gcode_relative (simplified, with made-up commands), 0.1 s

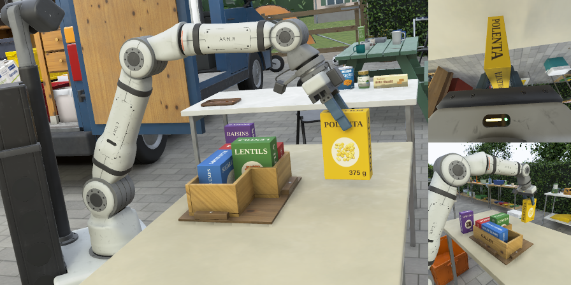R 519 -476 186, 34 -36 -87, 73 68 0, 37. Base. Camera -139 -1410 442, 34 91 -23, 92 -37 -12

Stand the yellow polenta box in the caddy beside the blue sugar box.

G91 G1 X-16.6 Y8.3 Z11.5 A-0.1 B0.1 C0.2 S31.4
